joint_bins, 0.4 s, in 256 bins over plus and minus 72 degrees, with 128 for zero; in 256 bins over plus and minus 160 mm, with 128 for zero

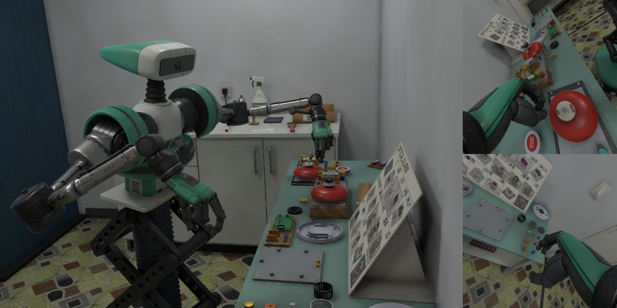R joints -5 69 32 128 70 -82 21, 429 -362 192, 0 0 -100, 100 9 0, 49, tips 15 14 124, 24 79 125, 6 79 125, -10 40 66, -21 39 60. L joints -5 74 24 77 109 -89 -77, 400 541 101, 0 0 -100, -50 86 0, 12, tips 15 -33 124, 24 -61 125, 6 -61 125, -10 -41 63, -21 -39 57. Torso joints 238. Base. Camera 994 -1192 648, -48 83 -28, 88 48 -7

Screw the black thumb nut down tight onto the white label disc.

128 128 128 128 128 128 128 132 128 128 128 128 128 128 128 128 128 128 128 128 128 128 128 135 131 118 128 128 140 141 34 128 128 128 128 128 128 128 127 129 128 128 128 128 128 128 128 128 128 128
